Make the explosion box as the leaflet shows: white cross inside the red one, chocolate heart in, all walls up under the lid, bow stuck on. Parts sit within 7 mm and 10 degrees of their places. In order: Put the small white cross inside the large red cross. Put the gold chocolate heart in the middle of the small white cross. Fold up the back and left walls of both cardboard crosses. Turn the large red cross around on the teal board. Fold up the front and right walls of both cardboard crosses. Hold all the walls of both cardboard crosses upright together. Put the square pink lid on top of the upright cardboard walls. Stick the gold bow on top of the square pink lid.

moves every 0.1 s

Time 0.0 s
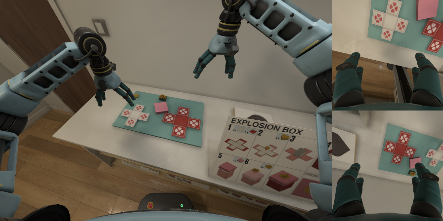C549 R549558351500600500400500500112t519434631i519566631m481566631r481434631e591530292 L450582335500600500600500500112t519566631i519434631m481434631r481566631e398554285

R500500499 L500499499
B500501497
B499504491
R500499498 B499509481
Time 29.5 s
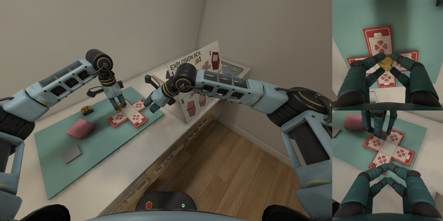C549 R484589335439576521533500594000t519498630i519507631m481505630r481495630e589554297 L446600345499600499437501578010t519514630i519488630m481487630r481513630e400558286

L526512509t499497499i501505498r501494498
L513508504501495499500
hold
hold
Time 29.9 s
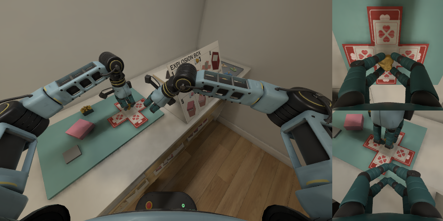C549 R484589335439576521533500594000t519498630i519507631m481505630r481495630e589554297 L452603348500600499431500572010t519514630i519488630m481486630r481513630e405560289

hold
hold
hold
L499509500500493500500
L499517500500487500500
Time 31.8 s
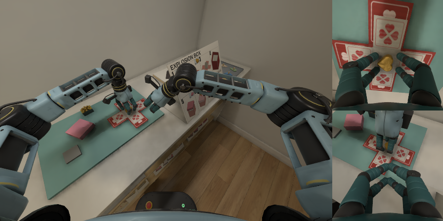C549 R484589335439576521533500594000t519498630i519507631m481505630r481495630e589554297 L452609348500600499422501563036t518526631i519474631m481474631r481527631e404562289

L496477499500502500500t500505500i500495500m500494500r500505500
L489474499500508500500
L482481498500515500500t500505500i500495500r500505500
L476488498500520500500t500507500i500492500m500493500r500507500
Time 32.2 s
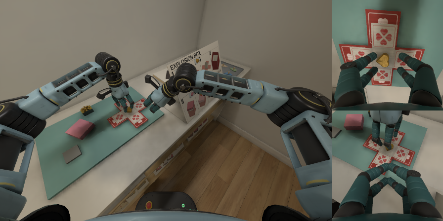C549 R484589335439576521533500594000t519498630i519507631m481505630r481495630e589554297 L448603348500600499429501570046t518531631i519469631m481469631r481531631e403560288

R498501500 L473493498500523500500t500505500i500494500
R484505508500497500500 L471495498500524501500t500509500i500490500m500490500r500510500
R468510516500494499500 L470496498501524501500t500505500i500495500m500494500r500505500
R454514523500491499500 L470496499501524501500t500510500i500489500m500489500r500511500
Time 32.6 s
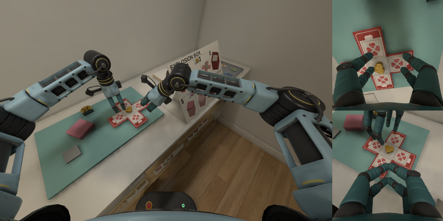C549 R478591338439577519530500595000t519498630i519507631m481505630r481495630e584555299 L439601348500600500449500586063t518540631i519461631m481461631r481539631e399559285

R448516526500490500500 L469497499500524500500t500505500i500494500m500494500r500506500
R447517525501490500500 L470497499500524500500t500511500i500488500m500489500r500512500
R449518522501491501500 L471496498500524500500t500505500i500494500m500494500r500506500
R456520515 L471496498500524500500t500511500i500488500m500488500r500512500
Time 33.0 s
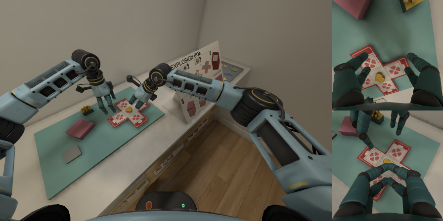C549 R462597346438577511519501598000t519498630i519507631m481505630r481495630e566558302 L430600347500600500473500596082t518549632i519451631m481451631r481549631e395558281

R465521509 L471496498500524500500t500506500i500494500m500494500r500506500
R475519504501499500500 L474500498500523501500t500511500i500489500m500489500r500511500
R484517501 L477506498501520501500
R491513500 L484515498501514501500
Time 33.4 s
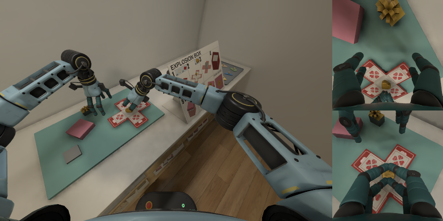C549 R454603347437577510517501599000t519498630i519507631m481505630r481495630e554561301 L422601347500600500496500600105t518561632i519440631m481440631r481560631e392557278

R496510500 L490522499500508500500
R499506499 L496519499
L499512500500501500500
hold
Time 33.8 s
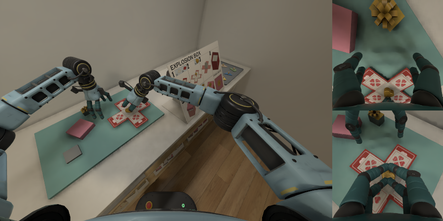C549 R453604348437577511517500598000t519498630i519507631m481505630r481495630e552561302 L420607347500600500501500600107t518562632i519439631m481439631r481561631e391559277

R501505499500500500500
hold
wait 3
L501509499500500502500
R500504500 L501517499500500503500
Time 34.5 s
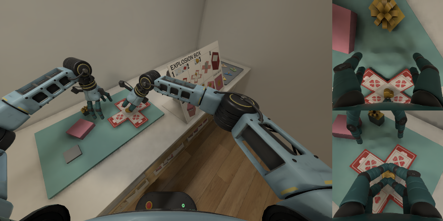C549 R453603348437577511517500599000t519498630i519507631m481505630r481495630e553561302 L420607348500600500501500600107t518562632i519439631m481439631r481561631e391559277

L501520499
L502517500
L505510500
L508505500
